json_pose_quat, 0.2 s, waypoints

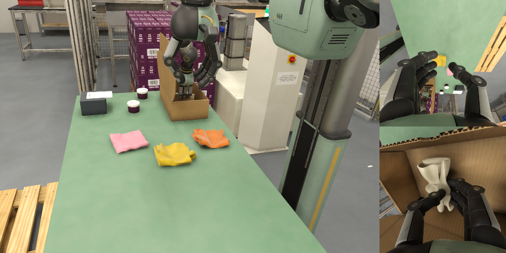R 373 -420 70, 1 -37 -93, 0 93 -37, 0, tips 0 -3 141, 23 15 147, 0 14 150, -23 15 147. L 529 281 399, -2 -13 -99, 100 -1 -1, 23, tips 0 21 145, 23 -19 147, 0 -19 146, -23 -19 146. Base. Camera 681 826 587, -24 -84 -48, -97 25 4
{"right": {"position": [0.373, -0.420, 0.070], "rotation": [0.006, 0.000, 0.982, -0.191], "gripper": 0.000, "thumb": [0.000, -0.003, 0.141], "index": [0.023, 0.015, 0.147], "middle": [0.000, 0.014, 0.150], "ring": [-0.023, 0.015, 0.147]}, "left": {"position": [0.529, 0.281, 0.399], "rotation": [0.042, 0.709, 0.702, -0.052], "gripper": 0.023, "thumb": [0.000, 0.021, 0.145], "index": [0.023, -0.019, 0.147], "middle": [0.000, -0.019, 0.146], "ring": [-0.023, -0.019, 0.146]}, "base": [0.000, 0.000, 0.000]}

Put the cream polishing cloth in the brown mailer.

{"right": {"position": [0.374, -0.399, 0.053], "rotation": [0.005, 0.000, 0.975, -0.221], "thumb": [0.000, 0.015, 0.130], "index": [0.023, 0.014, 0.147], "middle": [0.000, -0.012, 0.138]}, "left": {"index": [0.023, -0.019, 0.146]}}
